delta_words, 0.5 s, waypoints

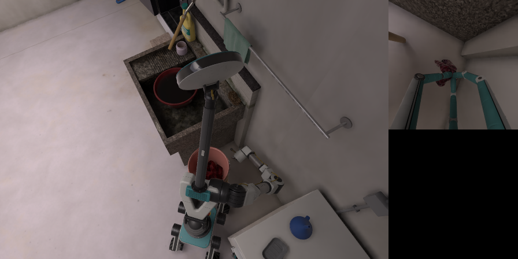R 234 2019 685, 8 92 38, 93 -21 29, 1, tips 0 -10 199, 3 2 200, -7 5 199. Base. Camera 2230, -8 90 42, 100 9 0

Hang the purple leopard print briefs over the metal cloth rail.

R right 1 up 21 away 3 tipaway 1 open 72t500540479i451472464m548472467 B500500500
